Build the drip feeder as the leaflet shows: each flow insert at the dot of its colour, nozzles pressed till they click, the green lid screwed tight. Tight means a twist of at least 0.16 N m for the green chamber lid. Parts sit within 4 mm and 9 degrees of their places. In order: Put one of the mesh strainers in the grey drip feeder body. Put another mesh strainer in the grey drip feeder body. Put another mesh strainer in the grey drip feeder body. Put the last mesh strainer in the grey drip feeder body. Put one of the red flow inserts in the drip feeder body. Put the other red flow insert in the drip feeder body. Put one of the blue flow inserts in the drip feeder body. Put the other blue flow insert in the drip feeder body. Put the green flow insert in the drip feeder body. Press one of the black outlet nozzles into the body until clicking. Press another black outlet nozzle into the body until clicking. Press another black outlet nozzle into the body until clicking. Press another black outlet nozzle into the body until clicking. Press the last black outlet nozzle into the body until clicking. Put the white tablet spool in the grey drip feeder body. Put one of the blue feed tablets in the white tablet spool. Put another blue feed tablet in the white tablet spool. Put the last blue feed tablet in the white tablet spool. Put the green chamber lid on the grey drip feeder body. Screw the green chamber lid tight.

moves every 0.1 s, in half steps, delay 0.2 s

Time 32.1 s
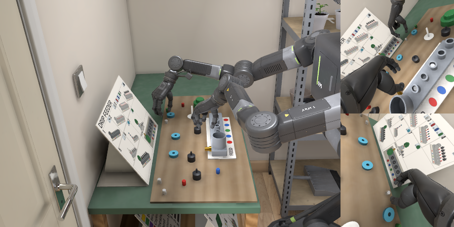C529 R477690600501600500426501433037t515521624i524573626m507573625r490540566l479539560e568651604 L519682550500600500591500458037t515479624i524427625m506427626r490459564l478461559e557637463

L438510392e513494424
L440510393500496500500e518498431
L440510393500494500500e519496435
L440510393500494500500e519496441
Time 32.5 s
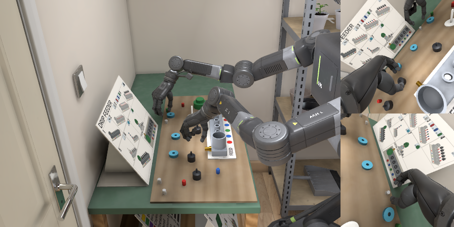C529 R477690601500600499426499433037t515521624i524573626m507573625r490540566l479539560e568651604 L508685529500600500592500461037t515479624i524427625m506427626r490460565l478461559e559636447

L440512393500494500500e519496448
L438510392
L440508393500494500500
L440510393
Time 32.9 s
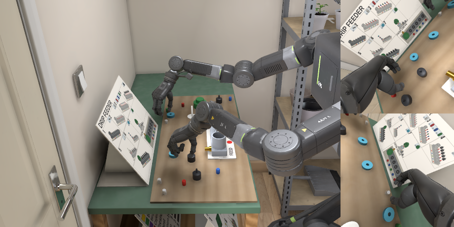C529 R477690601500600499426499433037t515521624i524573626m507573625r490540566l479539560e568651604 L496687509501600500594500465037t515479624i524427625m506427626r490460566l478461559e563635435

L444510398501494502500
L448508405
L459506425501496502500
L471504448
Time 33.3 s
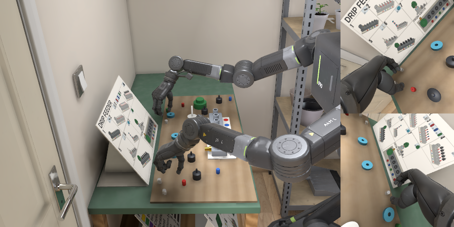C529 R477690601500600499426499433037t515521624i524573626m507573625r490540566l479539560e568651604 L484689489500600500595500468037t515479624i524427625m506427626r490460566l478461559e566635429

L487502473498498501500
hold
L502496499
hold
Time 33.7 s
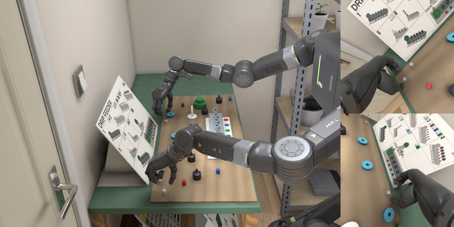C529 R477690601500600499426500433037t515521624i524573626m507573625r490540566l479539560e568651604 L479690479500600500595500469037t515479624i524427625m506427626r490460566l478461559e567635427

hold
hold
hold
L503498501
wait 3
R505510496t500503500i500496500m500497500
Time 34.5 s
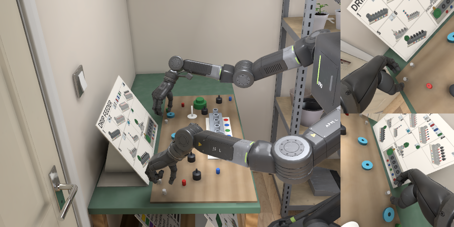C529 R477690601500600499426499433037t515521624i524573626m507573625r490540566l479539560e568651604 L479690480500600500595500469037t515479624i524427625m506427626r490460566l478461559e567635427

R507524496t500505500i500494500m500495500 L502498499
R509540495i500494500m500495500
R505544496t500504500i500494500m500495500
R503540497t500504500i500494500m500495500
R503530497i500494500m500495500
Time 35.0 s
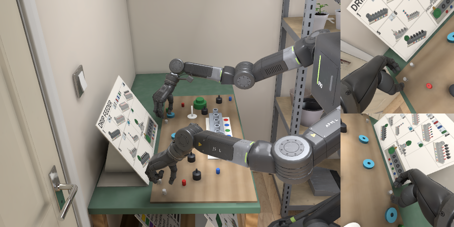C529 R478695600500600499426500433028t515525624i524567626m507569625r490540566l479539560e569653603 L479690480500600500595500469037t515479624i524427625m506427626r490460566l478461559e567635427

R504516499t500504500i500494500m500495500
Rt500504500i500494500m500495500
Rt500504500i500494500m500495500
Rt500504500i500494500m500495500
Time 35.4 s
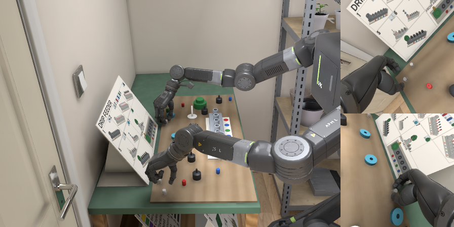C529 R478701600500600499426500433018t515529624i524560626m507563625r490540566l479539560e569654603 L479690480500600500595500469037t515479624i524427625m506427626r490460566l478461559e567635427

Rt500504500i500494499m500494500
Rt499500500m500494500
Rt500505499m499498499r500500499l500500499
R504494499t501512496i499496498m499497497r500500497l500500497
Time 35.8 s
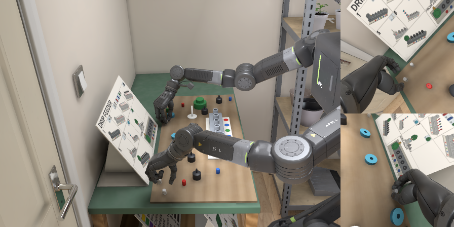C529 R478702600500600499426499433008t515532625i524554626m507557626r490540566l479539560e569654603 L479690480500600500595500469037t515479624i524427625m506427626r490460566l478461559e567635427

R506480500t501517494i498495498m499495496l501500497
R515462500500502500500t501515495r500500497
R538452500500508500500i498494498m500491496r500500497l501501497
R565454498500512500500r500500497
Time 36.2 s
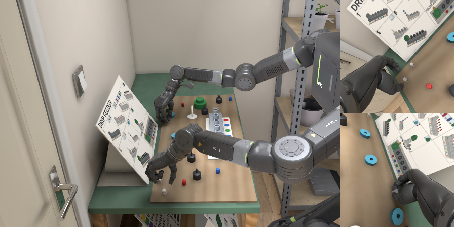C529 R478700600500600499426500433005t516535624i524552625m506557625r490540564l479539558e570654603 L479690480500600500595500469037t515479624i524427625m506427626r490460566l478461559e567635427

R592462498500516500500t501512496r500500497l500500498
R606466497500518500500r500500497l500500498
R615472497499520498500e584574513
R619474497499520498500r500501497l500501498e583564509 Le496494501
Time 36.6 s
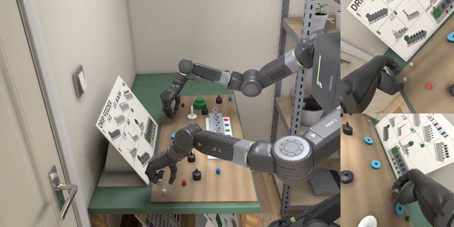C529 R489692599499600500421499438004t516535624i524552625m507557625r490540561l479540555e579665606 L479690480500600500595500469037t515479624i524427625m506427626r490460566l478461559e567635427

R618474496499520498500e582554505
R619472497499520498500e580544508
R615474499499520498500r499501499l500501499e575538505
R611478498499518498500e572532502
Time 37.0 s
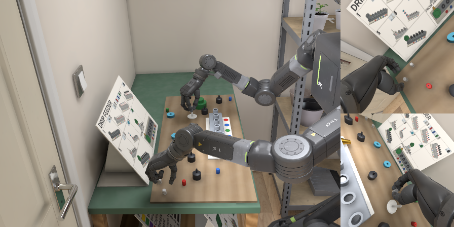C529 R511687599499600500414499449004t516535624i524552625m507557625r491541557l479541552e596679609 L479690480500600500595500469037t515479624i524427625m506427626r490460566l478461559e567634427

R590488498499514498500
R565500498499510498500r500502499
R535508499
hold
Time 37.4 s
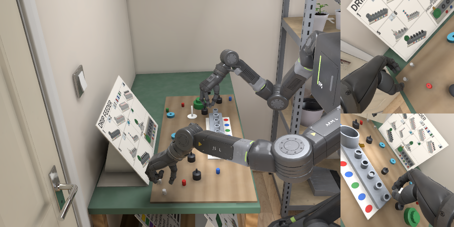C529 R531683599499600500408499460004t516535624i524552625m507557625r490542557l478542551e611685609 L479690480500600500595500469037t515479624i524427625m506427626r490460566l478461559e567634427

hold
hold
R501502497 L502510499t500497500i500502500m500504500
R501504496 L501524497t500496500i500504500m500505500
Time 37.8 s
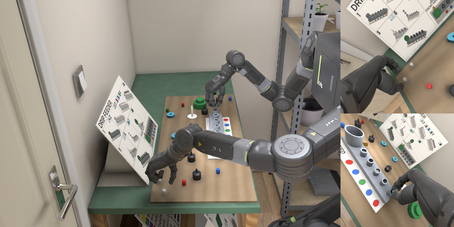C529 R535684599499600500407499462004t516535624i524552625m507557625r490543556l478542551e615687609 L479690480500600500595500469037t515479624i524427625m506427626r490460566l478461559e567634428

R501508496 L501540497t500496500m500506499
R501510497 L500546500t500496500i500504500m500506499
R502510499 L501542502t500497500i500504500m500505500
R502506499 L502530499t500497500i500504500m500504500
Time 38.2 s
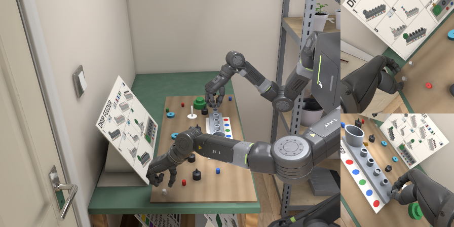C529 R535685598500600500408500462004t516535624i524552625m507557625r490543556l478542551e615687609 L479695479500600500595500469030t515476624i524430625m506431625r490460566l478461559e567636428

L502516499t500496500i500504500m500504500
Li500504500m500505500
Lt500496500i500504500
Lt500496500i500504500m500504500
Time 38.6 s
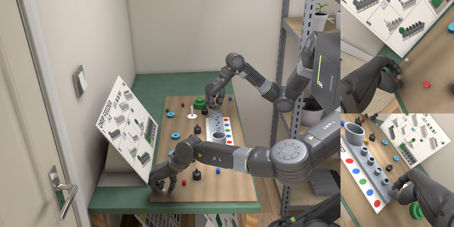C529 R535687598500600500408500462004t516535624i524552625m507557625r490543556l478542551e616687608 L479701480500600500595500469021t515472624i524435625m506437625r490460566l478461559e567640430

Lt500496500i500504500m500505500
Lt500496500i500504500
Lt500496500i500504500m500505500
Lt499501500i500505500m501500500
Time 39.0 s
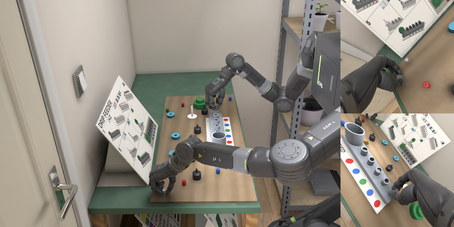C529 R535687598500600500408500462004t516535624i524552625m507557625r490543556l478542551e616687608 L479702480500600500595500469011t515467624i524440625m506443625r490460566l478461559e567640430

Lt500495498i499502499m500502498
Rt500506498i499497499m499495498 L502488499t501489496i499503498m500504497r500500498l501500498
R502498499500498500500t500501500i500499500m500499500 L504468499t502484495i499504498m499506497r500500497
Rt500499500i500501500m500501500 L511446513502502499500i499506498l501500497
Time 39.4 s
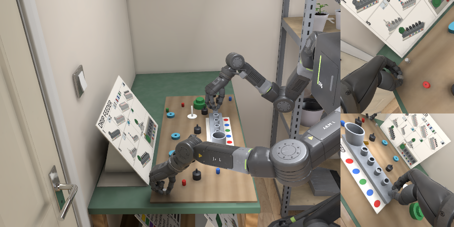C529 R535687598500600500408500462004t516535624i524552625m507557625r490543556l478542551e616687608 L479702480500600500595500469009t515467625i524443626m507445625r490460566l478461559e567640430

Rt500499500i500502500m501502500 L527432538502504499500t501488496r500500497
Rt500498500i500503500m500502500 L544440566500506500500i498509497r500500497l500500498e494474496
R502494499t500498500i500503500m500503500 L559458586l500500498e491482505
R496488508t500492500i500513500m500509499r500498504l500499501 L565476597500506500500i498510497m500502500r500500497l500500498
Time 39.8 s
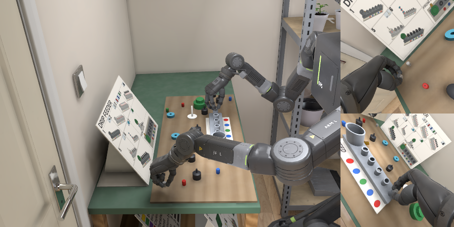C529 R535687598500600500408500461008t515532624i524553626m507559626r490543556l478542551e616687608 L481694483500600500595500468004t516463623i524441626m506447624r491460562l479461556e567637428

R487480517t500487500i500518500m500513499r500499503l501497503 L568484600500506500500
R466482538500504500500t500489500r500498507l501498505 L569484602500506500500r500499497l500499498
R446492561500508500500t500495500r500500504l500499503 L568486600500506500500
R430504582500512500500i500503500r500500504l500500502 L568484600500506500500e481500544
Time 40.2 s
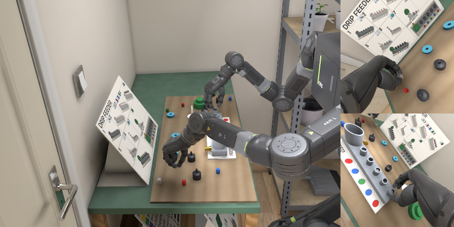C529 R534685599500600500408500461026t515525624i524565626m507567625r490542559l478540553e614686609 L492687500500600500594500465003t515463623i525441626m506448624r491460559l479460554e565635430

R422510590500512500500r500500502l500500502 L565484599499506498500i497510496r499499499l500499499
R419512593501512502500r500500502 L568482600499506498500
R419512593503512501500r500500502 L568484600502506499500
R422512590503514501500l500500502 L569484597502506499500m500501499r500499499l500499499
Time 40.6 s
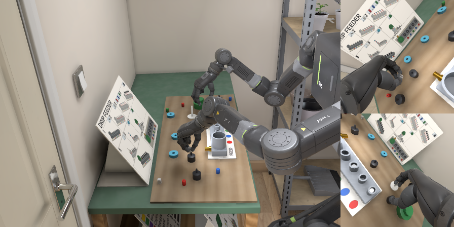C529 R522686613501600499406500467038t515520624i524573626m507573625r490541563l478539556e606681614 L505685520500600500592500461003t515463623i525441626m506448624r490459557l479459552e562636438

R424510585503514501500r500499501 L569486597500506500500e484500574
R435508573501512502500r500499501 L567484598500506500500e486494580
R451506556501508502500 L567484598500506500500e489494583
R471502533 L567488596500506500500
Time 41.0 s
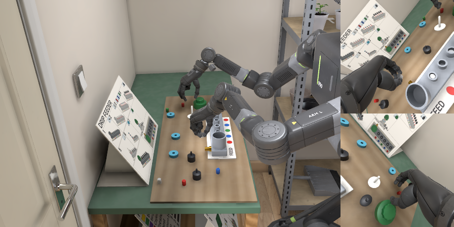C529 R506688631501600499403501475038t515520624i524573626m507573625r490541565l478539559e595672619 L517682539500600500591500458003t515463623i524441626m506449624r490458556l478458551e559637451

R487500513503502501500 L563494591500506500500
L550506572
L533520544i498511496r500499500
L516526516m500500501
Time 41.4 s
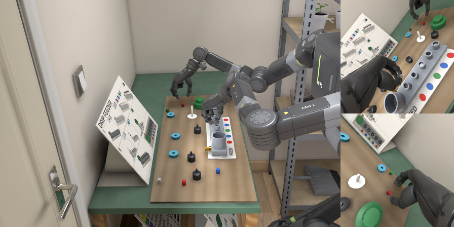C529 R499690639500600499402500479038t515520624i524573626m507573625r490540566l478539559e589666620 L530680558500600500589500454003t515463623i524441626m506448624r490458556l478458551e557636467

hold
hold
hold
L502498499
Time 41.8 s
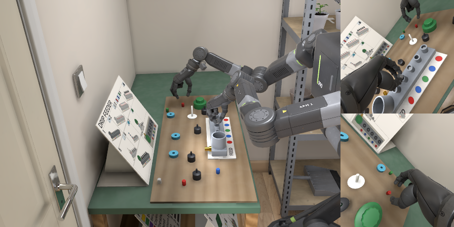C529 R499690639500600500402500479038t515520624i524573626m507573625r490540566l478539559e589666620 L534684564500600500589500454003t515463623i524441626m505448624r490457556l478458551e558639473

hold
L503502497
L502504493
L502508493
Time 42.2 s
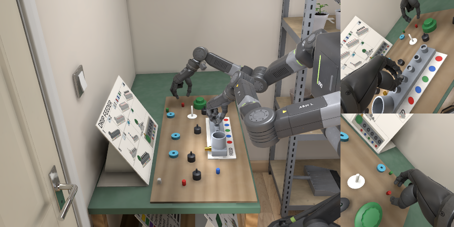C529 R499690639500600500402500479038t515520624i524573626m507573625r490540566l478539559e589666620 L534684565500600500589500454003t515463623i524441626m505448625r490457556l478458551e558639473

L503508495t502490497i497512495m501501499
L503508497
L501504497
L501502497i498510496m500499500
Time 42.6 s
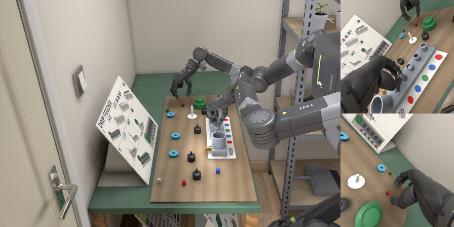C529 R499690639500600500402500479038t515520624i524573626m507573625r490540566l478539559e589666620 L534686564500600500589500454003t515463623i524441625m506448624r490457556l478458551e559640472

hold
hold
L501494497501502502500t503489497i497511496
L501486497
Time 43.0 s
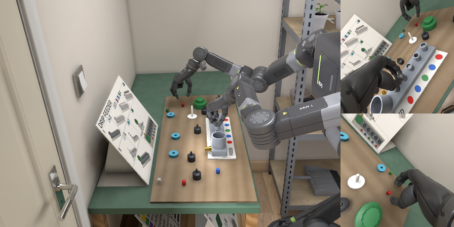C529 R499690639500600500402500479038t515520624i524573626m507573625r490540566l478539559e589666620 L534687564500600500589500454004t515463623i524441625m506448624r490457556l478458551e559640472

L501486497503500503500
hold
L503498497
L501500497501500502500
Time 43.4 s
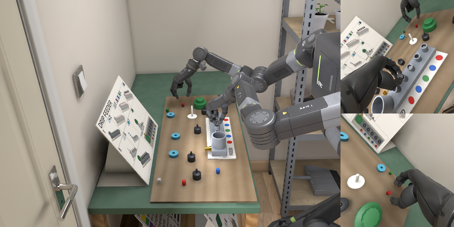C529 R499690639500600500402500479038t515520624i524573626m507573625r490540566l478539559e589666620 L534685564499600501588501453004t516463624i524441625m506448624r490457556l478458551e558640472

L501504497e498496501
L501508497
L501508497
hold
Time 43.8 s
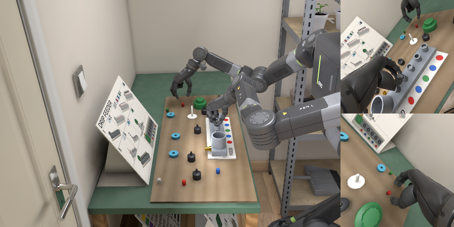C529 R499690639500600500402500479038t515520624i524573626m507573625r490540566l478539559e589666620 L534686564498600502588502453004t516463624i524441625m506448624r490457556l478458551e558640471

L504502499
hold
hold
hold
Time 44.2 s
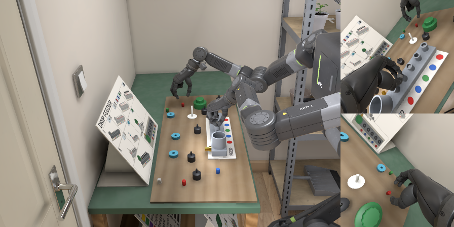C529 R499690639500600500402500479038t515520624i524573626m507573625r490540566l478539559e589666620 L534687564498600502588502453004t516463624i524441625m506448624r490457556l478458551e558640471

hold
Lt502490496i498511496m500499501
L501496497
L501496496
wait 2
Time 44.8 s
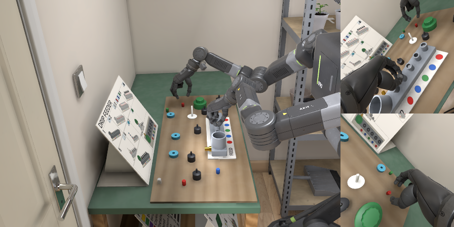C529 R499690639500600500402500479038t515520624i524573626m507573625r490540566l478539559e589666620 L534687564498600502588502453004t516463623i524441625m506448624r490457556l478458551e559640471

hold
L501498497500498500500t501492498i498509497
Lt500497499i499503499
L502498499500498500500t500501500i500499500
Lt500501500i500499500m500498500
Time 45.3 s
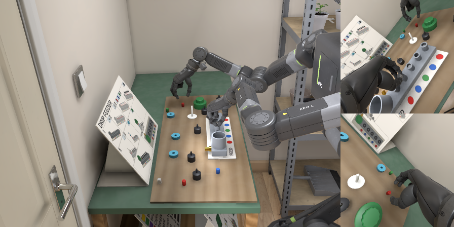C529 R499690639500600500402500479038t515520624i524573626m507573625r490540566l478539559e589666620 L534687563498600502589502454004t515463623i524441625m506448624r490457556l478458551e558640471

L504496499t500502500i500499500m500497500
L501490497t500502500i500498500m500497500
L498476494t500506500i500495500m500493500r500501501l500501501
L491462486t500512500i500490499m500485500r500500503l500500503
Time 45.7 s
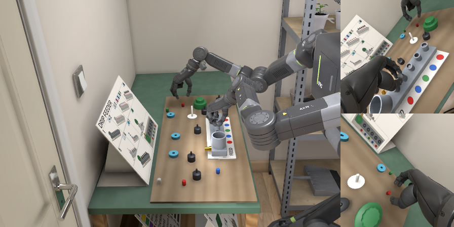C529 R499690639500600500402500479038t515520624i524573626m507573625r490540566l478539559e589666620 L534687563498600501589502455008t515465624i524438626m506446624r490457556l478458551e559640471

L471464463t500512501i500490500m500484501r500501504l500501504
L448476437i500494500r500503504l501502506
L431492417r500502506
L425500411l500501502e502488428
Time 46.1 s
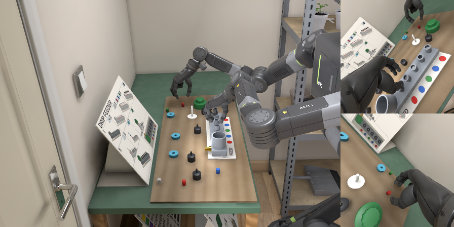C529 R499690639500600500402500479038t515520624i524573626m507573625r490540566l478539559e589666620 L532682561498600501589502454030t515475624i524430625m506432625r490458559l478458553e558638469

L427508410l500500502e504488434
L426508413499500498500r500500502
L426510413
L426508413
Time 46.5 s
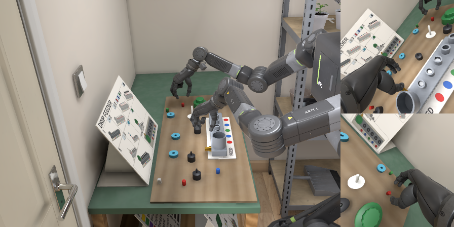C529 R498690639500600500402500479038t515520624i524573626m507573625r490540566l478539559e589666620 L518681545498600502589502454037t515479625i524428625m506427625r490460564l478460558e558636455

L427508410l501501501
L426508408498502501500
L425508411
L426508413
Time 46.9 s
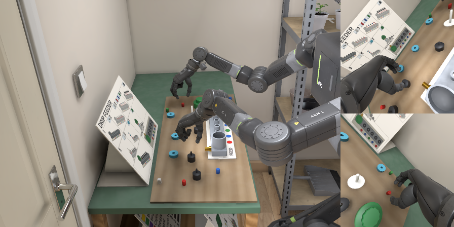C529 R499690639500600500402500479038t515520624i524573626m507573625r490540566l478539559e589666620 L503684528499600501589501454037t515479625i524428625m506427625r490460566l478461559e560635444

L425508411500500500500e503492482
L426510413e501490489
L429508416
L438510423500500500500
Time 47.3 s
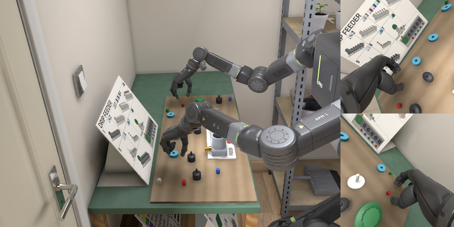C529 R499690639500600500402500479038t515520624i524573626m507573625r490540566l478539559e589666620 L488686511500600500588500453037t515479625i524428625m506427625r490460566l479461560e561634439

L454514443
L471518463
L488512483
hold
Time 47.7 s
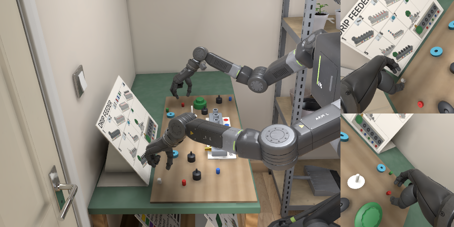C529 R499690639500600500402500479038t515520624i524573626m507573625r490540566l478539559e589666620 L476688496500600500588500453037t515479625i524428625m506427625r490460566l479461560e561634439

hold
hold
L502512499t500494500i500505500m500505500
L500526500
